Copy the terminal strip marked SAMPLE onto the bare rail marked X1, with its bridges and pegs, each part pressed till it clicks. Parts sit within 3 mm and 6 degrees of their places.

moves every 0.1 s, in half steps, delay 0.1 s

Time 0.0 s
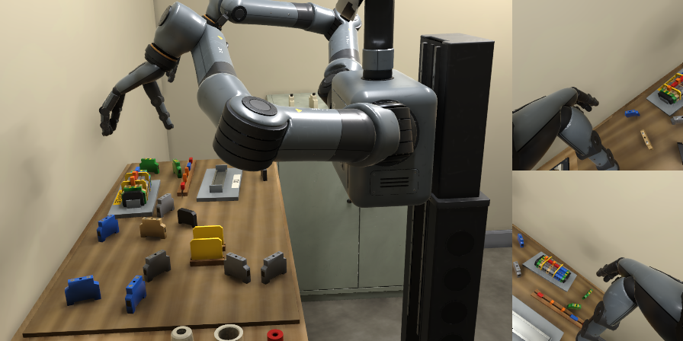C518 R455558624501600499400501497096t517487622i529606624m506607625r482607621e564530651 L441563515500600500600500503096t517513622i529394623m506393625r482393621e499550437

hold
Lm500502500
Lm500519499r501511501
Lm500544486r504542495
Li500501500m500556464r505563468
Lm500543457r504553450
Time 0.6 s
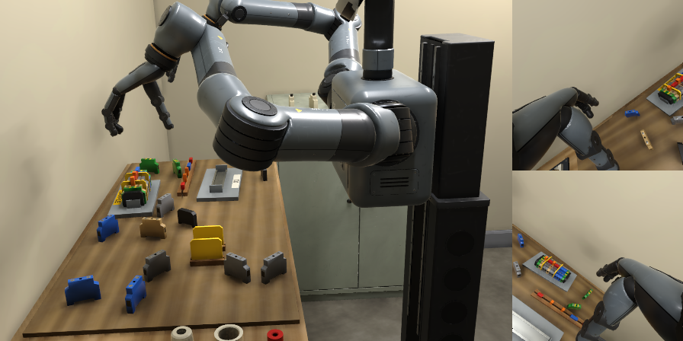C518 R455558624501600499400501497096t517487622i529606624m506607625r482607621e564530651 L441563515500600500600500503080t517513622i529394624m506437611r486435615e499550437

Lm500519468r501526456
Lm500505486
Lm500502494r500501493
Lm500500495r500499495
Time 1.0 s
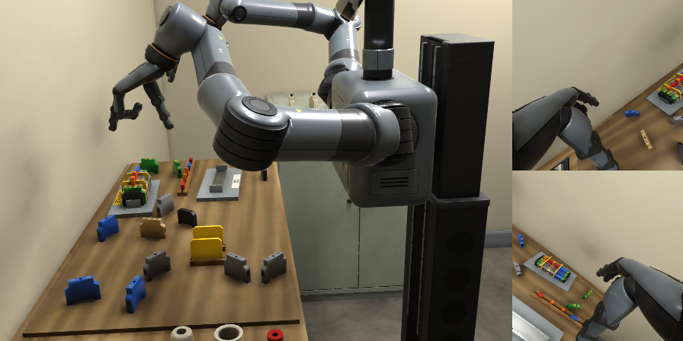C518 R455558624501600499400501497096t517487622i529606624m506607625r482607621e564530651 L441563515500600500600500503071t517513622i529395624m506456579r487461571e499550437

Rm500498500 Lm500500496
Rm500481499r501490501
Rm500456486r504458495
Ri500499500m500444464r505437468
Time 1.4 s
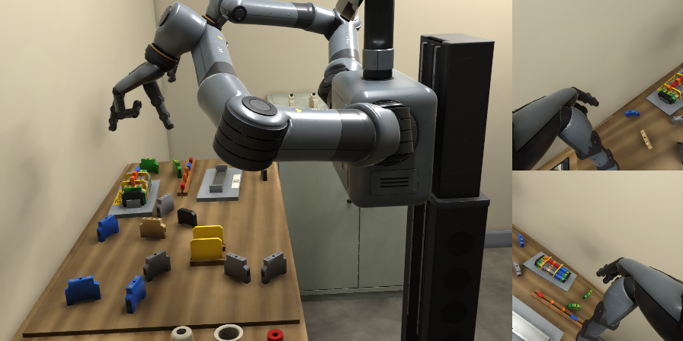C518 R455558624501600499400501497092t517487622i529606624m506586622r483592622e564530651 L441563515500600500600500503071t517513622i529395624m506456575r487460567e499550437

Rm500457457r504447448
Rm500481468r501475453
Rm500495486
Rm500498494
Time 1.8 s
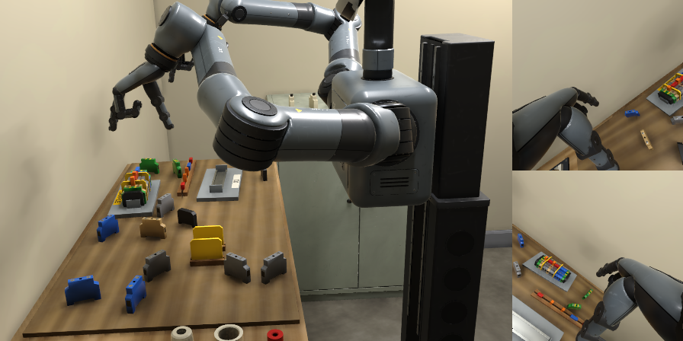C518 R455558624501600499400501497071t517487622i529605624m506544580r487540569e564530651 L441563515500600500600500503071t517513622i529395624m506456575r487460567e499550437

Rm500500495r500500497
R500496500m500500496 L500496500
R500486500e500486500 L500486500e500486500
R500472500e500470500 L500472500e500472500
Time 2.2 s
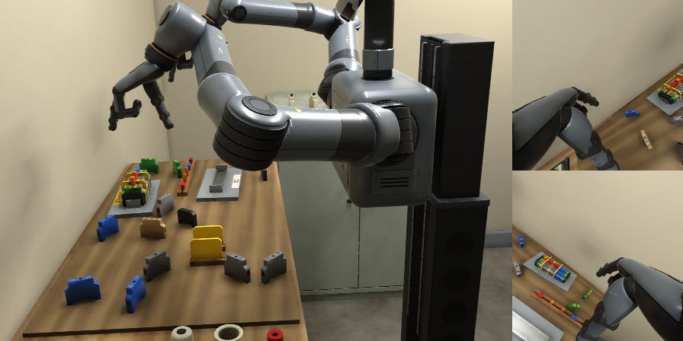C518 R455556624501600499400501497071t517487622i529605624m506544575r487540567e564529651 L441562516500600500600500503071t517513622i529395624m506456575r487460567e499549438

R502460500e500458500 L502460500e500460500
R502452498e498458500 L502452500e500454500
R500448500e496460502 L500448500e500454502
R500452500e496460502 L500450500e500456502
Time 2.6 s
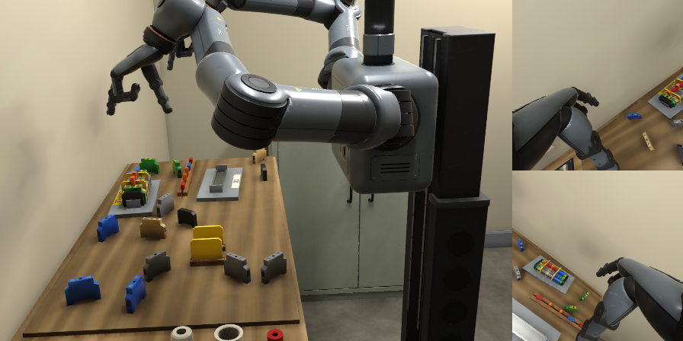C518 R456547624501600499400501498071t517487622i529605624m506544575r487540567e564520651 L441552515500600500600500503071t517513622i529395624m506456575r487460567e499539438

R500454500e500458500 L500454500e500456500
R500458500e500458500 L500458500e500458500
R500458500e500458500 L500458498e500460500
R500458498e500458500 L500460498e500460500
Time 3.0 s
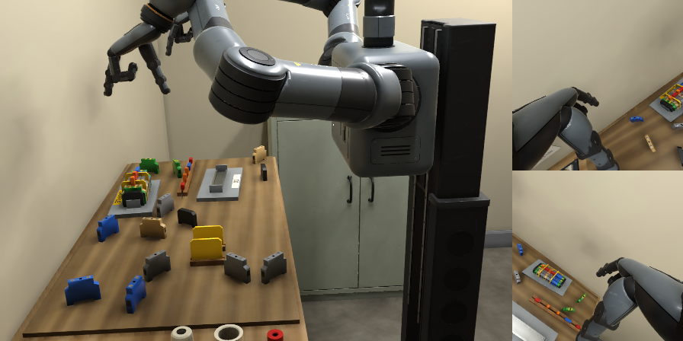C518 R455537624501600499400501497071t517487622i529605624m506544575r487540567e564511651 L441543515500600500600500503071t517513622i529395624m506456575r487460567e499530438

R500460500e502458500 L500462500e500460500
R500460500e502458500 L500460500e500458500
R500460500e502458500 L500458500e500458500
R502458500e500458500 L502458500e500458500
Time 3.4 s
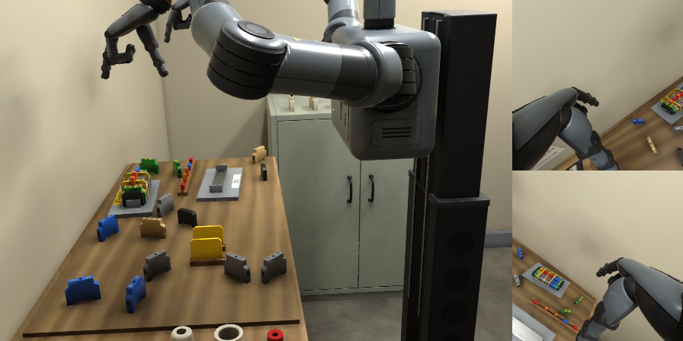C518 R455528624501600499400501497071t517487622i529605624m506544575r487540567e564502651 L441534515500600500600500503071t517513622i529395624m506456575r487460567e499521438

R502458500e502456500 L502460500e500458500
R500466500e504452498 L500466500e502460498
R500480500e504464498 L500478500e502472498
Re502486498
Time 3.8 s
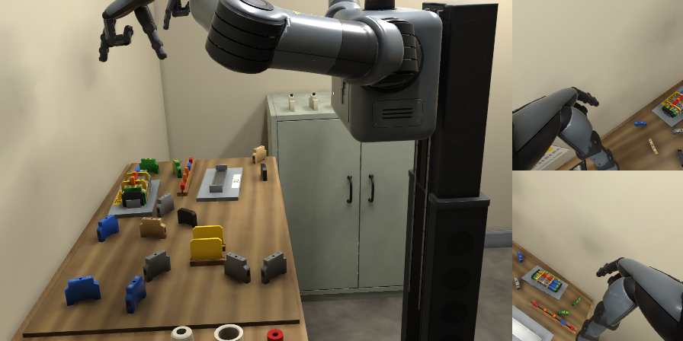C518 R456521624501600499400501497071t517487622i529605624m506544575r487540567e564493651 L441527515500600500600500503071t517513622i529395624m506456575r487460567e499513437

hold
hold
hold
hold
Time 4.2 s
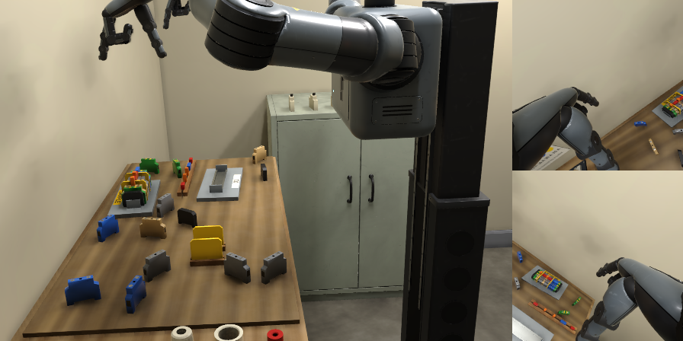C518 R455521624501600499400501497071t517487622i529605624m506544575r487540567e565493651 L441527516500600500600500503071t517513622i529395624m506456575r487460567e499513437

L500526496t500496501i499509501
R500498498 L500556488500498500500t500491502i499514502
L496578470500496500500t500489501i499509501
L495586450500492500500i500506500
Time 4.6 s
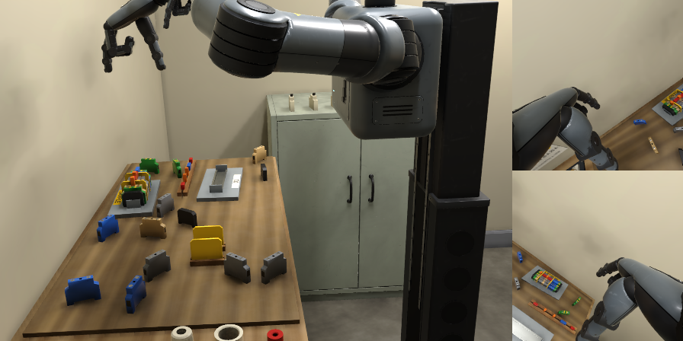C518 R455521624501600499400501497071t517487622i529605624m506544575r487540567e564494651 L440539512500600499600500505055t517503624i528407625m506456575r487460567e501518434

L493582432500490500500t500495500i500503500
L493574420500488500500t500499500i500501500e551522447
L493562414500488500500t500491501i500508501m500500499r500500499e557514447
L493556410500488500500t500497500i500501500m500500501e559508453
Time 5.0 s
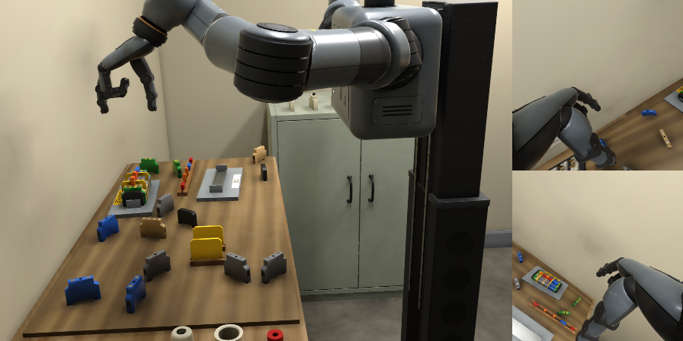C518 R455521624501600499400501497071t517487622i529605624m506544575r487540567e564493651 L439553497500600500599500513050t517500624i527410625m506456575r487460567e511524423

L491554406500486500500t500493500i500506500m500500499
L491554404500486500500t499501500i500497500m500500501
L491554406500486500500
L491556408500486500500t500503500
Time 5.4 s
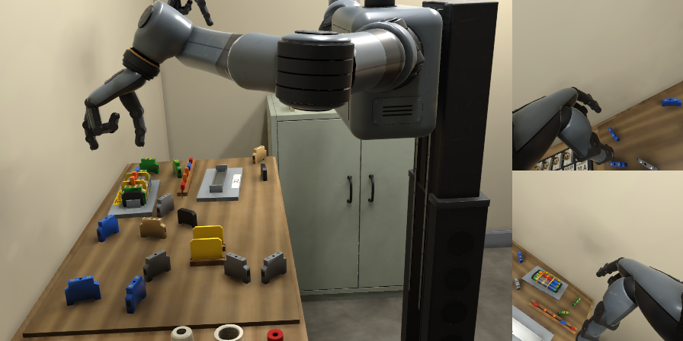C518 R455521624501600499400501497071t517487622i529605624m506544575r487540567e564494651 L437565477500600500597500523046t517496624i527411626m506456575r487460566e524525415

L491564414500486500500
L493572420500488500500
L495580436500490500500
L495584452500492500500
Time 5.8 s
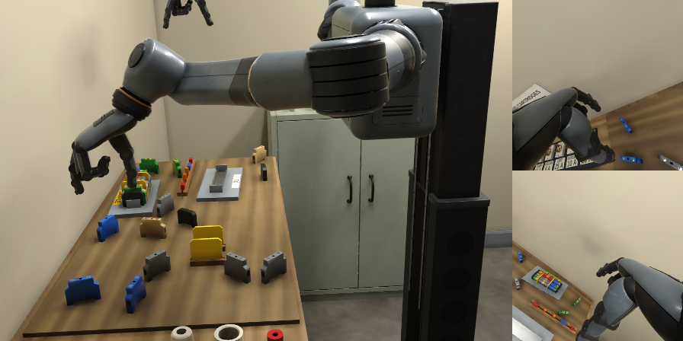C518 R455521624501600499400501497071t517487622i529605624m506544575r487540567e564494651 L435580460500600500595500531048t517498624i527410626m506456575r487460566e531527411

L498574472e506520498
L500556486e500512498
L500528496
L500508500
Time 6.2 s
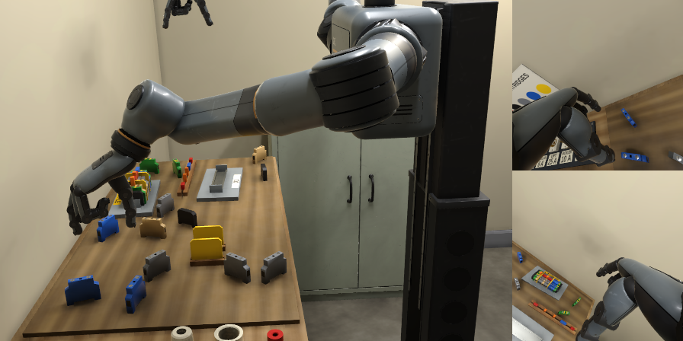C518 R455521624501600499400501497071t517487622i529605624m506544575r487540567e564493651 L435592456500600500594500533048t517498624i527410626m506456575r487460566e532530411

hold
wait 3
B499500503
B496500512
B492500527
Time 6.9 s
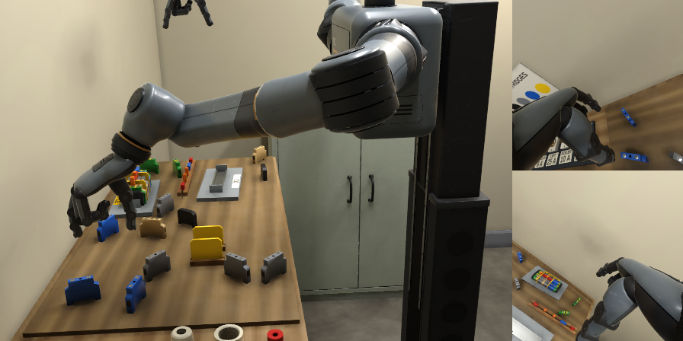C518 R455521624501600499400501497071t517487622i529605624m506544575r487540567e564493651 L435592455500600500594500533048t517498624i527410626m506456575r487460566e534530410

L504500498 B487499542
R504496494 B483499554
L506498494 B480499562
R502498496 B478499569
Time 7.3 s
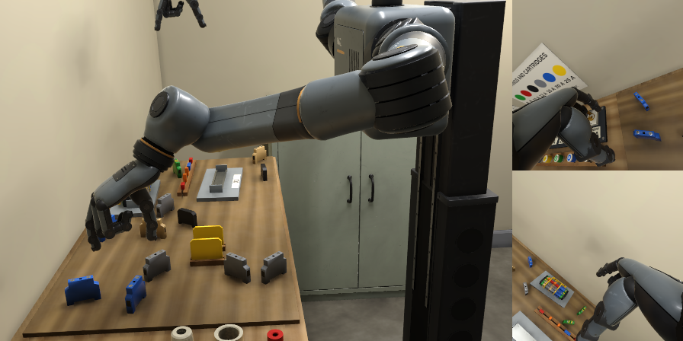C518 R450521607501600499401501484071t517487622i529605624m506544575r487540567e553493648 L452592438500600500589500545048t517498624i527410626m506456575r487460566e560530406

L502498500 B476498574
B475498577
L502500500498498500500 B476498575
B477498571
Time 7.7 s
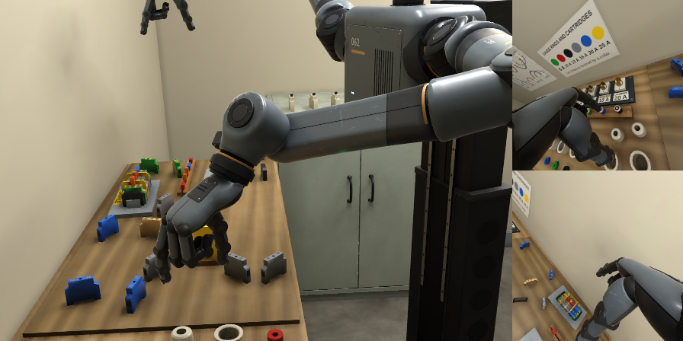C518 R448521578501600500407501463071t517487622i529605624m506544575r487540567e538494641 L487592413500600500577500564048t517498624i527410626m506456575r487460566e599530406

L500500502500500500500 B478498566
B481499558
L498498502 B485499547
R498502504 L496500502 B489499535
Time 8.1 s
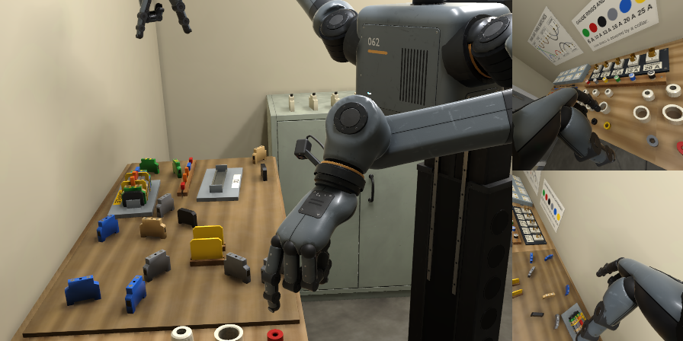C518 R451521554501600500416501446071t517487622i529605624m506544575r487540567e528494633 L521592400500600500563500578048t517498624i527410626m506456575r487460566e630530413

B492499523
R496502502 L494500500 B496500508
L494500502 B492500490
L496500502 B482500470
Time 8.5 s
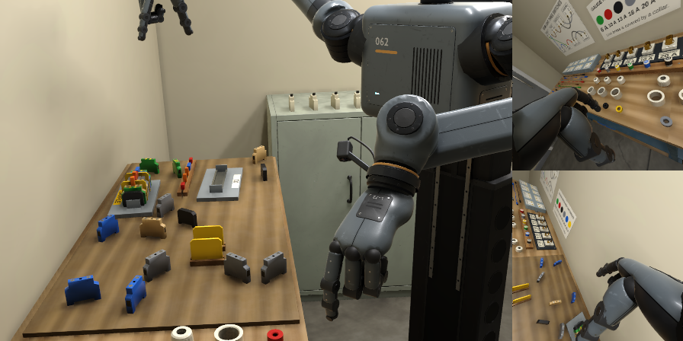C518 R453521547501600500419501441071t517487622i529605624m506544575r487540567e528493632 L531592397500600500559500581048t517498624i527410626m506456575r487460566e636530415

R502498508 L500498504 B472501452
L506490510 B467501443
R512494514 B469501447
B477501462
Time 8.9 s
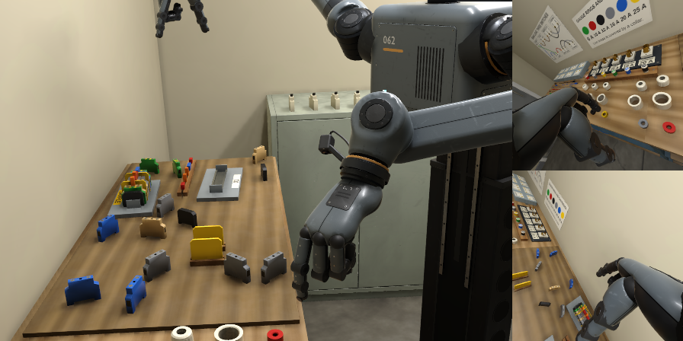C518 R464521574501600500412501452071t517487622i529605624m506544575r487540567e553493649 L522592415500600500569500573048t517498624i527410626m506456575r487460566e628531419

R494502490 B490500482
L492512488
R486506484 L492510488
hold
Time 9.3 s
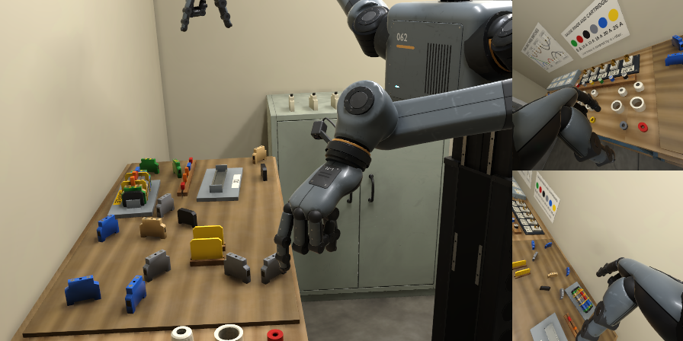C518 R469522583501600500410501457071t517487622i529605624m506544575r487540567e558493652 L519593421501600500572500569048t517498624i527410626m506456575r487460566e626531420

hold
L508494506
hold
hold
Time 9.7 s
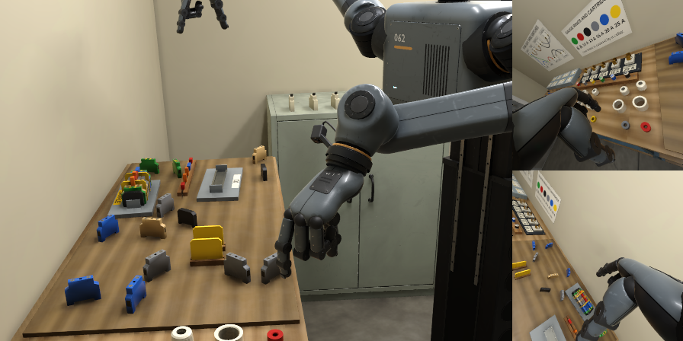C518 R470521583501600499410500457071t517487622i529605624m506544575r487540567e558493652 L520592421500600500572500569048t517498624i527410626m506456575r487460566e627531420

hold
R498502498
R504506496502496500500
R506516490506488498500
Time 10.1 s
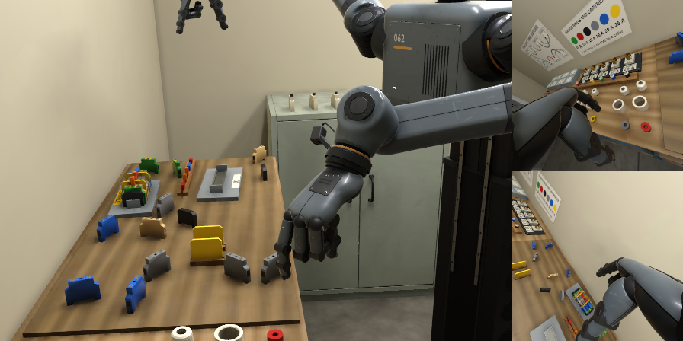C518 R469522582501600500410501456071t517487622i529605624m506544575r487540567e557493652 L519592420500600500572500569048t517498624i527410626m506456575r487460566e627531420

R506530478510480494500
R504544468512472492500e460518496
R508556462514466492500e456522494
R514566462516458490500e448536495
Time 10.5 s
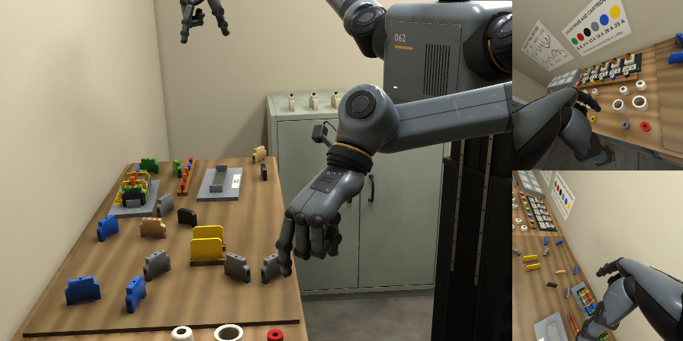C518 R471529578504600508419508442071t517487622i529605624m506544575r487540567e550497651 L519592421500600500572500569048t517498624i527410626m506456575r487460566e627531420

R520570462514452490500e444552497
R524574466510450490500e446566499
R526576472506446490500e452580501
R526578484502446490500e462594504
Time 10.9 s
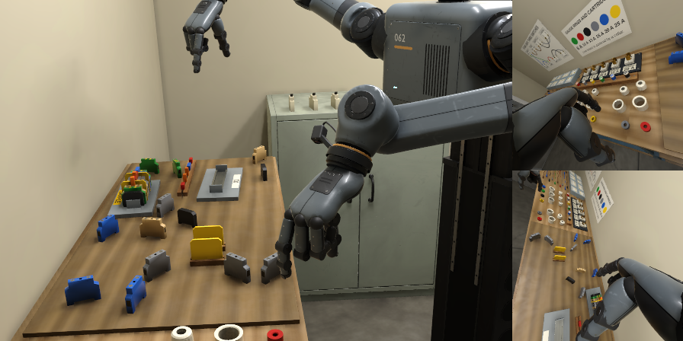C518 R476544570506598519445519419071t517487622i529605624m506544575r487540567e538511651 L520592421500600500572500569048t517498624i527410626m506456575r487460566e627530420

R526576494496448490500e474608506
R526574510492454492500e490614508
R524572526488458494500e512616510
R522572542486464496500e532620512
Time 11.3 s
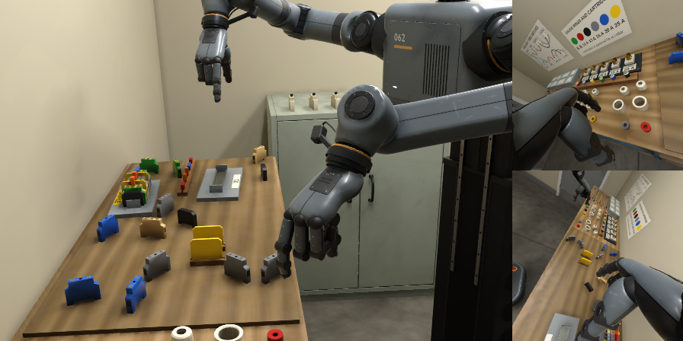C518 R481560570505598517479518404071t517487622i529605624m506544575r487540567e536535653 L519592421500600500572500569048t517498624i527410626m506456575r487460566e627530420

R521572558484470498500e550612513
R523572572486476500500e568606513
R525568584488484502500e580592509
R531566592490490502500e588578507
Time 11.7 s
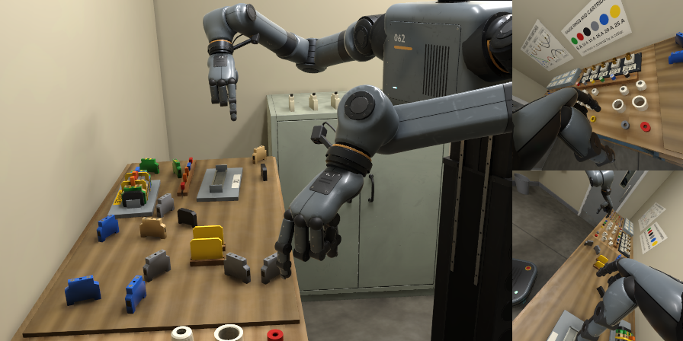C518 R486576584503600506499506400071t517487622i529605624m506544575r487540567e550558655 L519592421500600500572500569048t517498624i527410626m506456575r487460566e627530420

R535562598492494502500e592562505
R539556596494498502500e592550501
R541550590498502502500e584536499
R541542580e574524497
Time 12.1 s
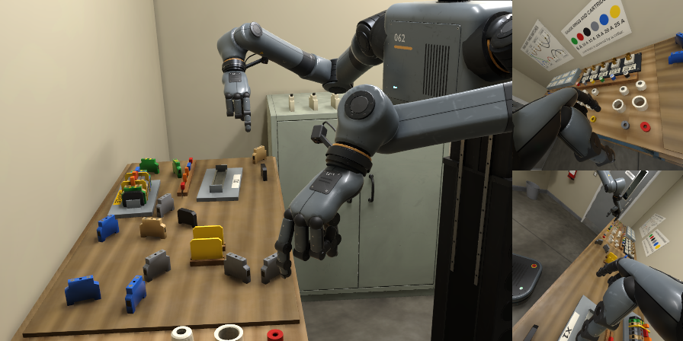C518 R493589604501600499501499400071t517487622i529605624m506544575r487540567e570570655 L519592421500600500572500569048t517498624i527410626m506456575r487460566e627531420

R537534566502502500500e562516497
R531524550502502500500e548510497
R522516534
R512508518
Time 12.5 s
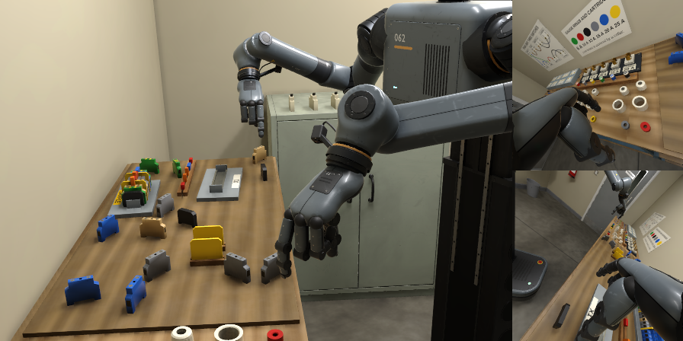C518 R501595618500600500499500400071t517487622i529605624m506544575r487540567e581573654 L520592421500600500572500569048t517498624i527410626m506456575r487460566e627531420

hold
hold
hold
hold
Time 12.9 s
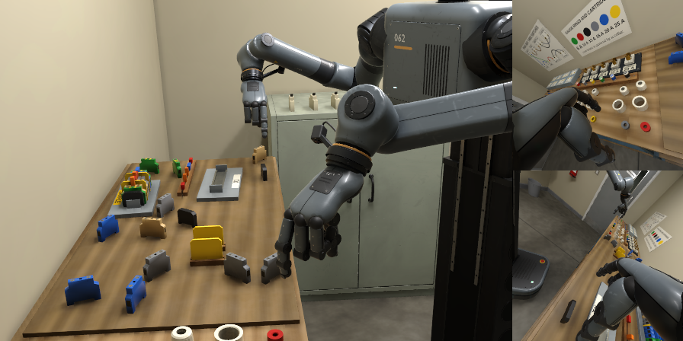C518 R502596619500600500499500400071t517487622i529605624m506544575r487540567e581572655 L520592421500600500572500569048t517498624i527410626m506456575r487460566e627531420

hold
hold
R500498500
hold
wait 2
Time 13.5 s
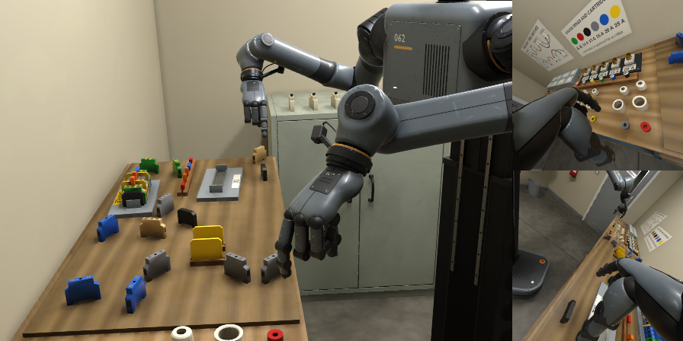C518 R502596619500600500499500400071t517487622i529605624m506544575r487540567e581572655 L520592421500600500572500569048t517498624i527410626m506456575r487460566e627531420

R500526500t500504501i499495501
R500554500500502500500
R500574498t500504501
R500582498t500502501i500499501
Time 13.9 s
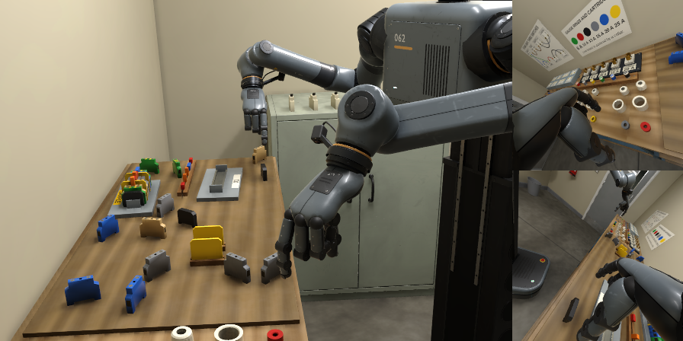C518 R502605619501600500499500400064t517491623i528600624m506544575r487540567e583574653 L520592421500600500572500569048t517498624i527410626m506456575r487460566e627531420

R500570498500500502500
R500550498
R500526498
hold
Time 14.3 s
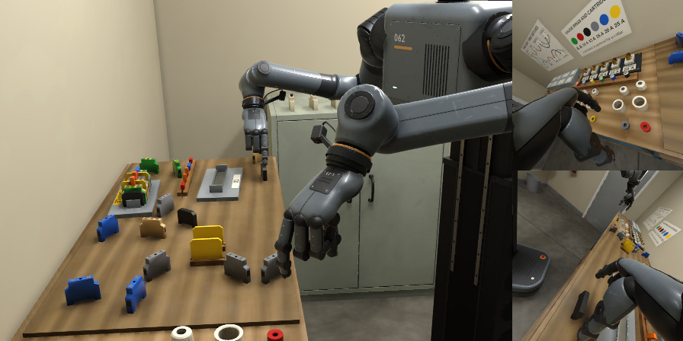C518 R502617619500600500498500400063t517492623i528600625m506544575r487540566e585577651 L520592421500600500572500569048t517498624i527410626m506456575r487460566e627531420

R500500500
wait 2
R502518502t500506500i500496500
R502534502500502498500
R502542502i500497500
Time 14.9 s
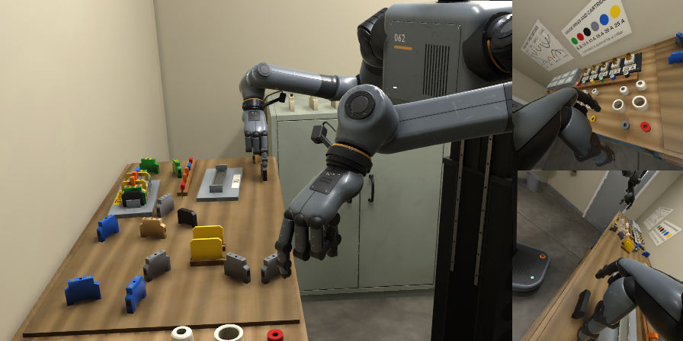C518 R502620619500600500498500400059t517495624i528598626m506544575r487540566e586577651 L520592421500600500572500569048t517498624i527410626m506456575r487460566e627531420

R500540502t500504500i500497500
R500536502t500505500i500497500
R500532500t500505500i500497500
R500518500t500505500i500497500
